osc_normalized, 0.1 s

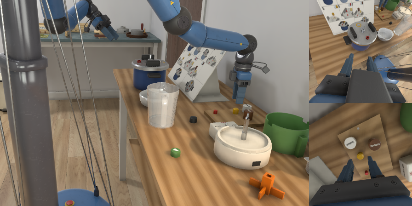R 564 -426 81, 0 0 -100, -72 -70 0, 44. L 469 272 237, 28 -69 -67, -93 -37 -1, 42. Base. Camera -483 -931 488, 68 63 -37, 69 -72 5

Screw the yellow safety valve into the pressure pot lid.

[0.001, 0.000, -0.042, 0.000, 0.000, 0.000, 0.07, 0.000, 0.000, 0.000, 0.000, 0.000, 0.000, 0.10, 0.000, 0.000, 0.000]
